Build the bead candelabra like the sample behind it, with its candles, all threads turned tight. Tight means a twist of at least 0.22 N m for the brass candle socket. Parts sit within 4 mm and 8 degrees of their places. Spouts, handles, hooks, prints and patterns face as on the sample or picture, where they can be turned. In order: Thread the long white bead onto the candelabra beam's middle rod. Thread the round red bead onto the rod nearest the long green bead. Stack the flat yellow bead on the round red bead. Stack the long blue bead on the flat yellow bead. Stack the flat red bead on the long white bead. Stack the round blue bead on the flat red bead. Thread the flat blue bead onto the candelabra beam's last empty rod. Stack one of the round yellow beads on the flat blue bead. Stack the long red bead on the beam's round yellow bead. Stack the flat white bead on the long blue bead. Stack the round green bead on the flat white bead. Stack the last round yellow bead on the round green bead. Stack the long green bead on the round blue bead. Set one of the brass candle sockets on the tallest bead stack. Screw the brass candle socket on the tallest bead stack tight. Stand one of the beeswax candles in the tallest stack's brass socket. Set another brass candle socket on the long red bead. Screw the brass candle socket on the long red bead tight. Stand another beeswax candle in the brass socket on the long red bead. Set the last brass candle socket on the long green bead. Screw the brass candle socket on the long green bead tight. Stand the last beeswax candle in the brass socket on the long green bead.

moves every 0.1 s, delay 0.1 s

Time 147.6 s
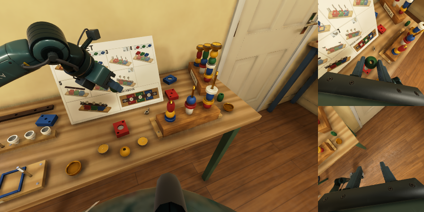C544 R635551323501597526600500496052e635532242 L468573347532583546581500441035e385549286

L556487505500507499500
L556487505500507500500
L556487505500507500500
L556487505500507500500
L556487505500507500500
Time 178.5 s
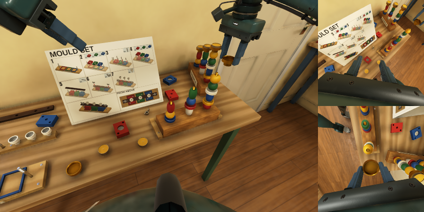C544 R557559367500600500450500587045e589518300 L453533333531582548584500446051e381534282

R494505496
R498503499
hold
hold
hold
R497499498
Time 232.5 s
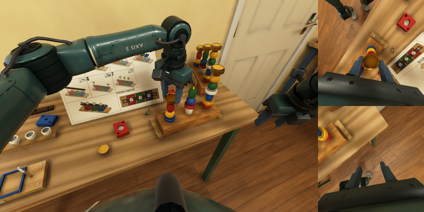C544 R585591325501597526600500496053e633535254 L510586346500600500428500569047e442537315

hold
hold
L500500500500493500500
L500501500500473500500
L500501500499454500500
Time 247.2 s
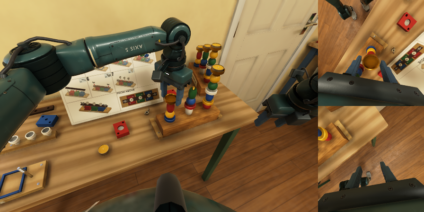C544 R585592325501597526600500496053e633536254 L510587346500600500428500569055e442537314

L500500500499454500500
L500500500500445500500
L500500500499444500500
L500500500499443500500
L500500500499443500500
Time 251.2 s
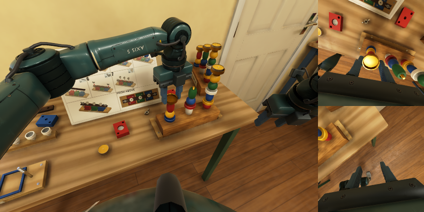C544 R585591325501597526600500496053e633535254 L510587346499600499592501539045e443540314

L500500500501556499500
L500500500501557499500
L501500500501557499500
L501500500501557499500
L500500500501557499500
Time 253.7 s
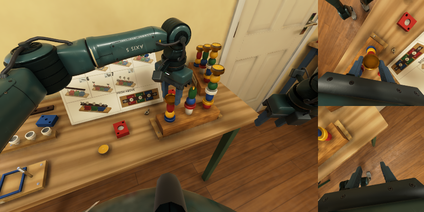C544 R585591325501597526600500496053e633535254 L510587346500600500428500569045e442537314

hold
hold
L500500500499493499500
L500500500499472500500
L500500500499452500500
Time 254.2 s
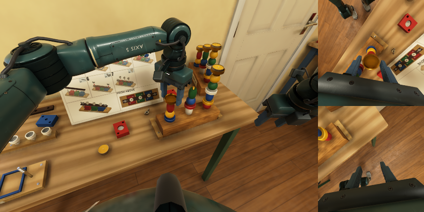C544 R585591325501597526600500496053e633535254 L510587346500600500423500564054e442537314

L500500500500443500500
L500500500500442500500
L500500500499442500500
L500500500499442500500
L500500499499442500500
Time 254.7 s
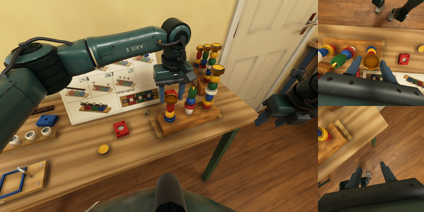C544 R585591325501597526600500496053e633535254 L510587346500600500405500469054e442537314

L500500499499442500500
L500500500499442500500e499503500
L500500501500442500500
L500500500500442500500
L501499500499442500500
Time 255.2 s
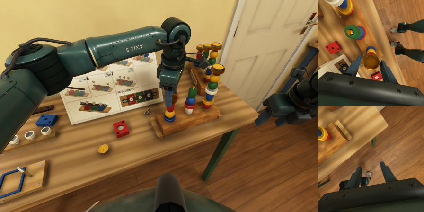C544 R585591325501597526600500496053e633535253 L510587346500600500478500402054e442538314

L500499500499442500500
L500500500499442500500
L500500500500442500500
L500500500500442500500
L500500500499442500500e501504500
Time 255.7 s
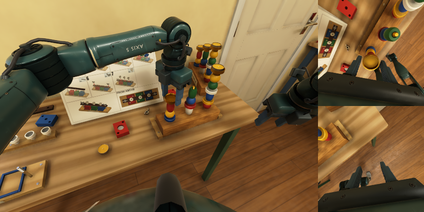C544 R585591325501597526600500496053e633535254 L510586346500600500573500432054e443538314

L500500500499442500500
L500500500499442500500
L500500500499442500500
L500500500499442500500
L500500500499442500500
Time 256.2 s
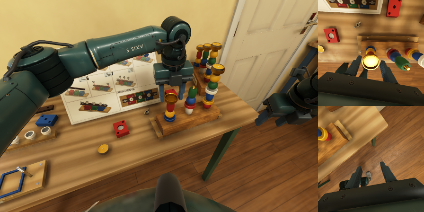C544 R585591325501597526600500496053e633535254 L510586346500600500596500528054e443539314

L500500500499442500500
L500500500499442500500
L500500500499442500500
L500500500499448501500
L500500500500469501500e500504499
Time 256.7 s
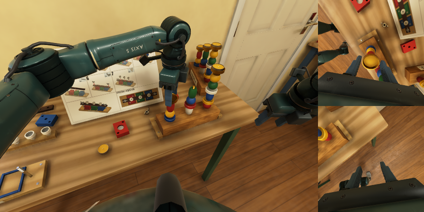C544 R585591325501597526600500496053e633535254 L510586346500600500526500597054e443540314

L500500500
L500501500500499500500
L500501500
hold
L500499500500500500486
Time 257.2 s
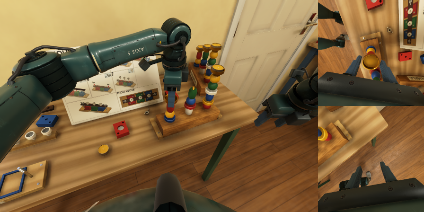C544 R585592325501597526600500496053e633536254 L510587346500600500508500600054e443542314

hold
L500500500
hold
L500500500500501500500
L500500500500516500500
L500500500501537500500
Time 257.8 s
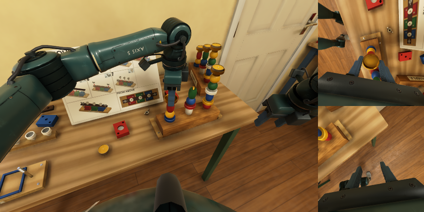C544 R585592325501597526600500496053e633536254 L510587346500600500508500600046e443541314

L500501500501551500500
L500501500501555499500
L500501500501556499500
L500501500501556499500
L500501500502556499500
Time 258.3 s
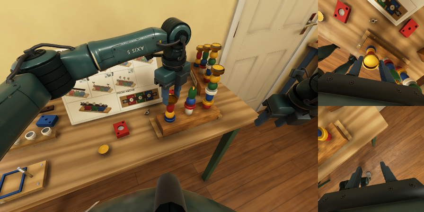C544 R585592325501597526600500496053e633536254 L510587346500600499579501561046e443540314

L500501500502556499500
L500501500501556499500
L500501500500555499500
L500501500500555499500
L500501500501556499500
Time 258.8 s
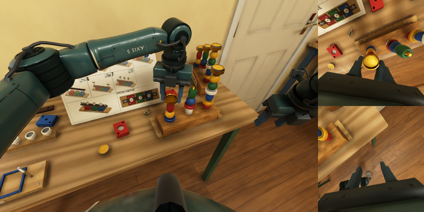C544 R585592325501597526600500496053e633536254 L510587346499600500594501467046e443539314

L500501500501556499500
L500501500500556499500
L500501500500556500500
L500501500501556500500
L500501500501555500500
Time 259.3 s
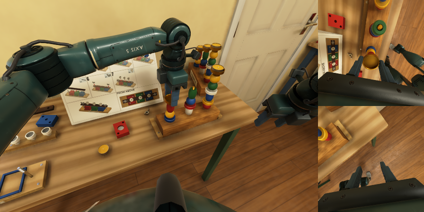C544 R585592325501597526600500496053e633536254 L510587346500600500524500403046e442539314

L500501500501555500500
L500501500501556500500
L500501500502556500500
L500501500502556499500
L500501500501556499500
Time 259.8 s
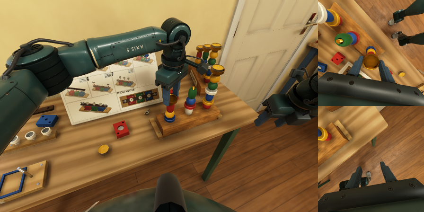C544 R585592325500597526600500496053e633536254 L510587346500600499432499427046e443538314

L500500500501556499500
L500500500501555499500
L500500500501549499500
L500500500501541499500
L500500500501533499500
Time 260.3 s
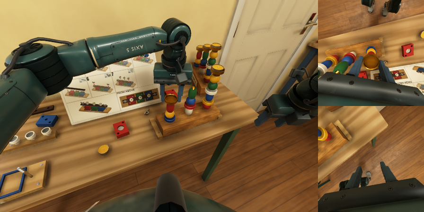C544 R585592325500597526600500496053e633536254 L510587346499600500401500514046e442538314

L500500500500527500500
L500500500500521500500
L500500500500516500500
L500500500500511500500
hold
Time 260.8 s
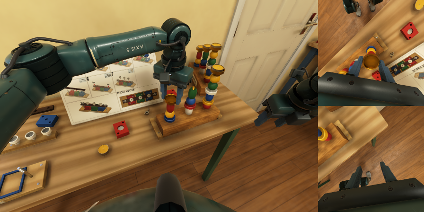C544 R585592325500597526600500496053e633536254 L510587346500600500416500554046e442538314

hold
L500500501500501499515
hold
hold
hold
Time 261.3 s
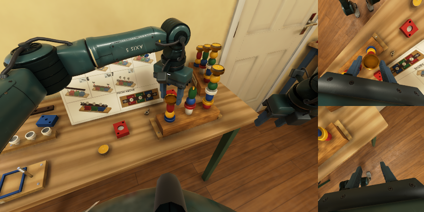C544 R585592325501597526600500496053e633536254 L510587347500600500418500558056e442538314

hold
L500494499
L500485499500499500500
L497473499500493500500
L494464497500485501492
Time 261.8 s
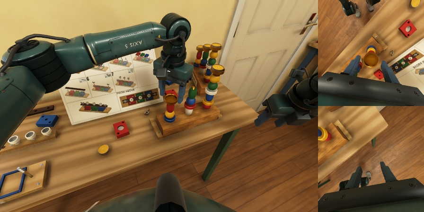C544 R585592325501597526600500496053e633536254 L510583346500600500418500557061e442536314

L490466495500477500500
L488477494500471500500
L486490494499468500500
L486497494499467500500
L486502494499466500500
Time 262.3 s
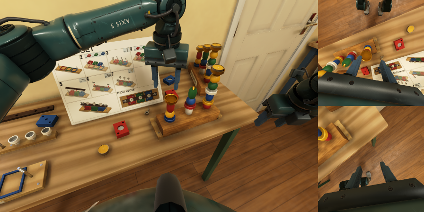C544 R585592325500597526600500496053e633536254 L504571344500600500401500514053e437530314

L486506494499466500500
L486508494499466500500
L486509493499466500500
L485510493500466500500
L484511493500467500500
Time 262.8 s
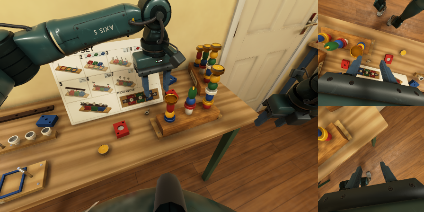C544 R585592325500597526600500496053e633536254 L497574340500600500411500455053e429531313

L483512492499467500500
L482512492499467500500
L481513491499466500500
L479514491500466500500
L477516490500467500500
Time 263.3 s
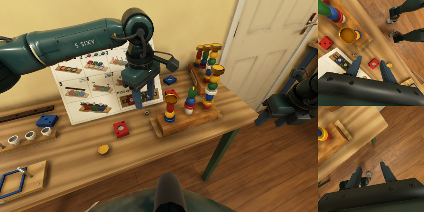C544 R585592325500597526600500496053e633536254 L488581336500600500452500412053e419534310

L476517489499468500500
L475517488499468500500
L474518488499467500500
L474517488500467500500
L476517488499467500500
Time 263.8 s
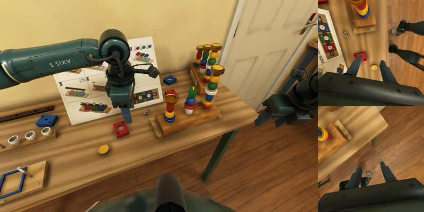C544 R585592325500597526600500496053e633536254 L475590330501600500509500400053e406539304

L478515490499467500500
L480514491499467500500
L481513491500467500500
L482513492500467500500
L483512492499466500500
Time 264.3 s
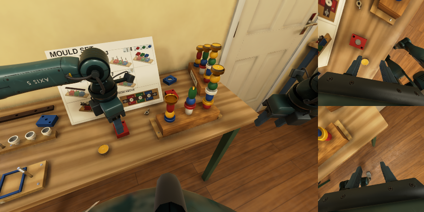C544 R585592325500597526600500496053e633536254 L464597324501600500563500422053e395543297

L484511493499466500500
L485511493500467500500
L485511493500467500500
L485514494499466500500
L485518494499467500500
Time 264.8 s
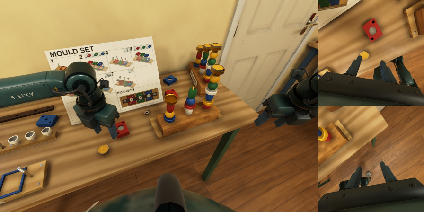C544 R585592325500597526600500496053e633536254 L456603320501600500596499472053e388546290

L486524494499469500500e492506489
L488529494500473500500
L492527496500481500500
L496521498500491500500
L499512500500497500500
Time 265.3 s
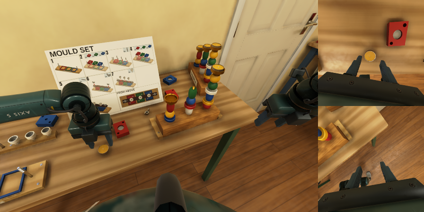C544 R586591325501597526600500496053e633535254 L450616318501600500598499517053e384550284

L500505500
hold
L500500500
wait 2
L499502500
L499505501
L499509501
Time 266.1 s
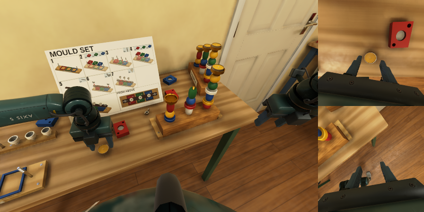C544 R585591325501597526600500496053e633535254 L450618317501600500598499518053e384551284

L499511500
L499510500
L500506500
L500503500
L500501500
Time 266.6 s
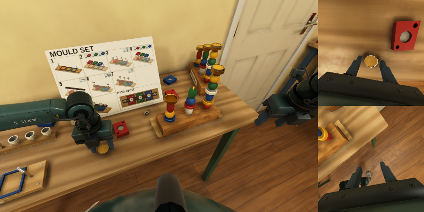C544 R585591325501597526600500496053e633535254 L449622318501600500598500518053e384553283

hold
L500500500500500500483
hold
hold
hold
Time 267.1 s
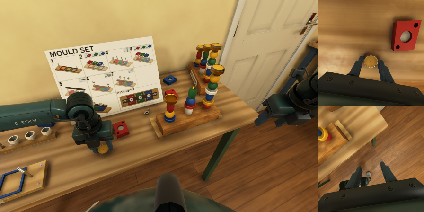C544 R585591325501597526600500496053e633535254 L449623318501600500598499518039e384553283

hold
hold
L500491500
L501480501
L504464502500501500500
L510453503500503500500
